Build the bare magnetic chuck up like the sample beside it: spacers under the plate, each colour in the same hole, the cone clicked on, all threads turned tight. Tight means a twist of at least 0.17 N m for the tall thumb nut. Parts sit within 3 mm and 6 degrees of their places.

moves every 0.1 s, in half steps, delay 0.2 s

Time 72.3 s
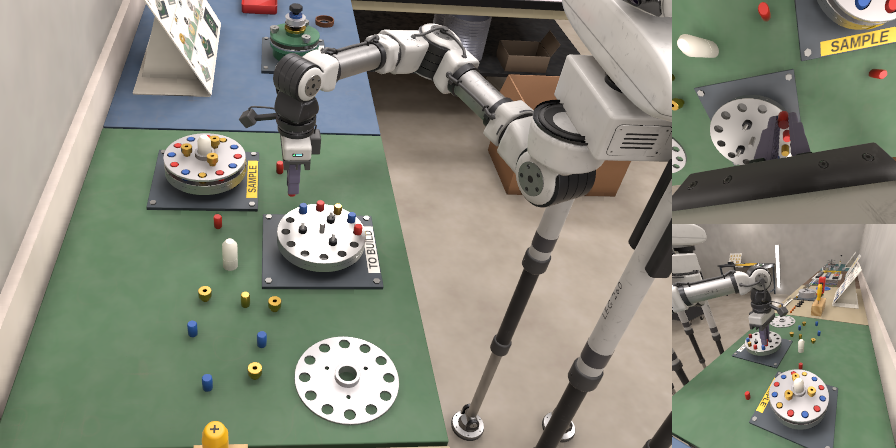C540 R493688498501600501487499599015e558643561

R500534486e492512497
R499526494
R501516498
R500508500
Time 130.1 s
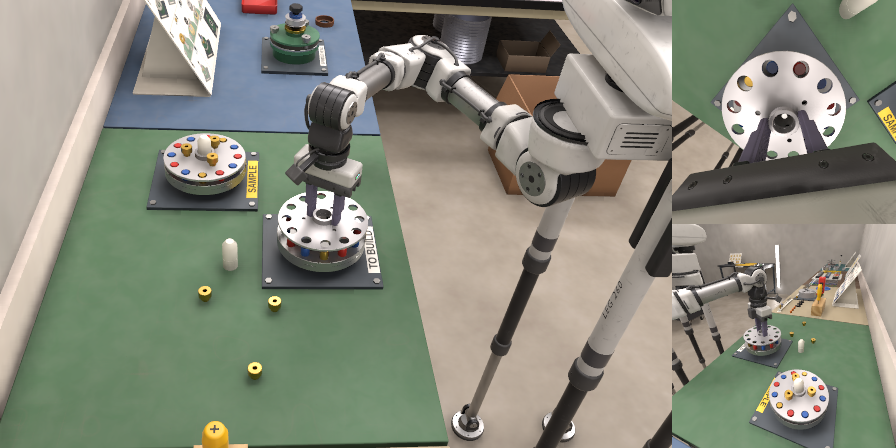C540 R508692484501600500410501543040e554649560

hold
R500502500
R500506500
R500508500
R500508500
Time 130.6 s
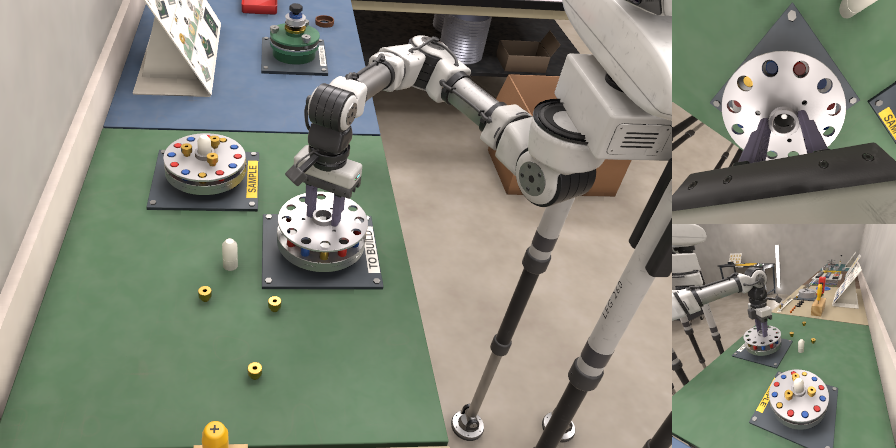C540 R508692484501600500410501543040e554649560

R500510500
R500510500
R500510500
R502508501502500501500
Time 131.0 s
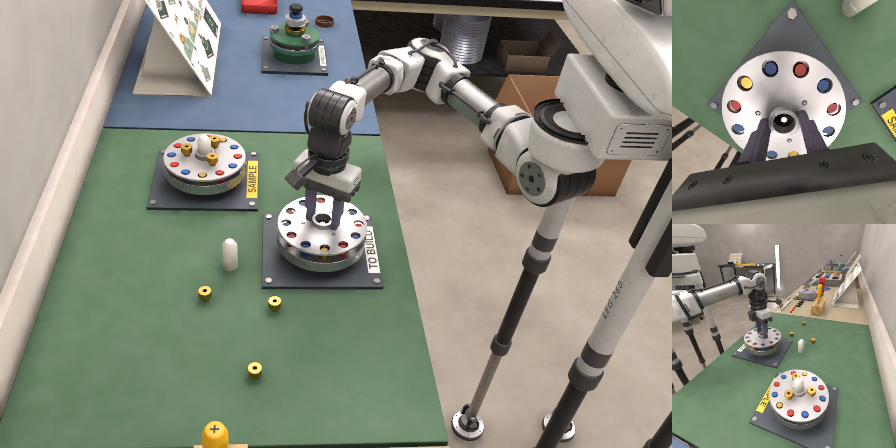C540 R508695484501600500410501543040e554650560

R502506501502500501511
R500502500
hold
hold
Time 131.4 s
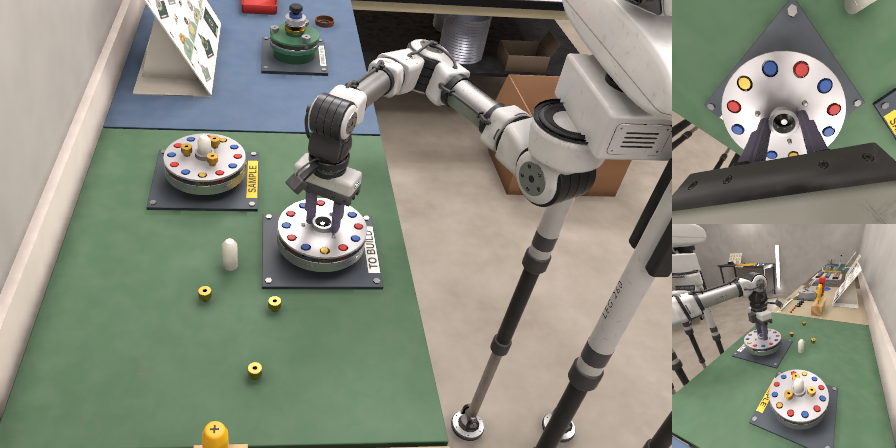C540 R508696484501600501410500543040e554651560

hold
hold
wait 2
R499488497
R497476493500496500483e495482494
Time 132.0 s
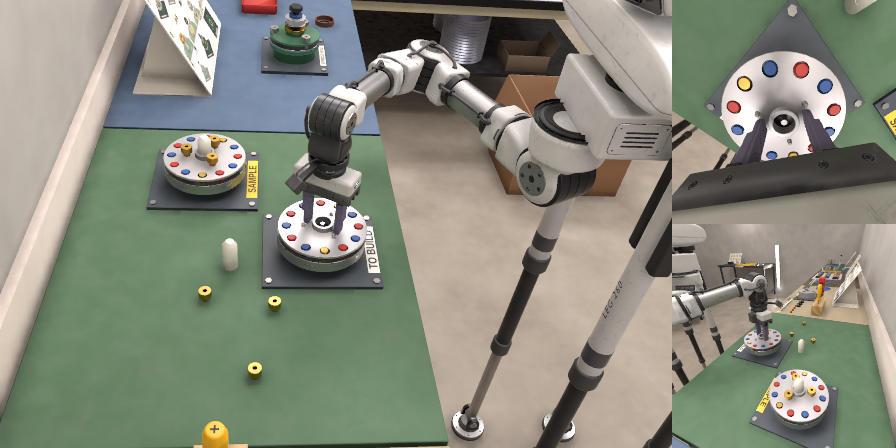C540 R508696484501600501410500543051e554651560

R489468478500486500500e481478485
R479468457500474500500e459480465
R465480430500458500500e436490444
R455496409500446500500e423498428
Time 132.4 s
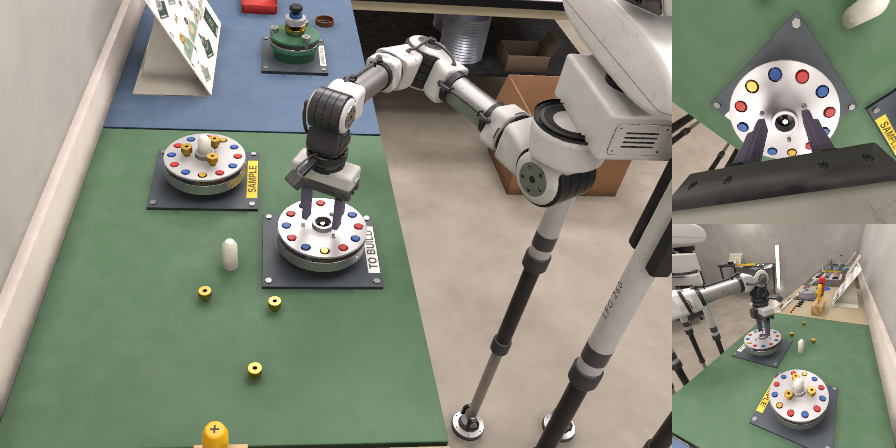C540 R507691481501600501407500537041e552648558

R451504399498440499500e421500417
R449504397498440499500
R452512404499444502500
R458522416499450502500
